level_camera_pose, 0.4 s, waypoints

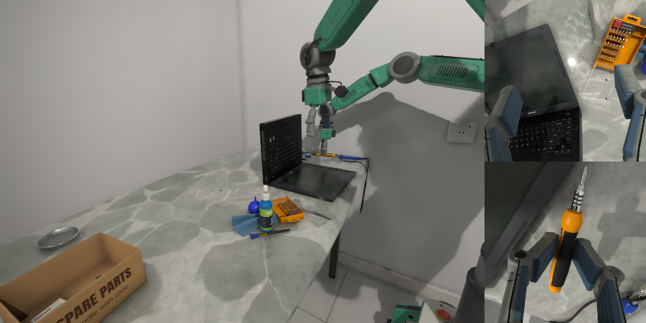R 401 352 1140, -3 100 -1, 23 2 97, 16. L 235 144 722, 9 99 5, -72 10 -69, 85. Base. Camera 416, -1 31 95, 100 5 0
R600588535497600499523502597016 L559536431509599505428510431085 B500500500

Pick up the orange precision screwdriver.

R598582512488598486502515599000 L561545435544587522436547439049
